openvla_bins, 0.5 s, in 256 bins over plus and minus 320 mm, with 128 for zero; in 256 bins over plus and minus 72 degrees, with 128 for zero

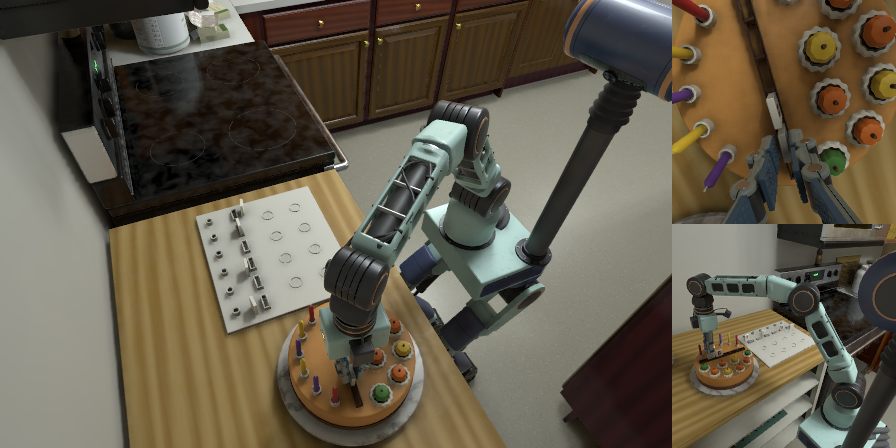R 27 258 784, 0 67 74, 96 -21 19, 13. Base. Camera 1759, 1 -66 -75

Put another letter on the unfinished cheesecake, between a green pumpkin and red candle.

116 104 118 128 126 125 52 128 128 128
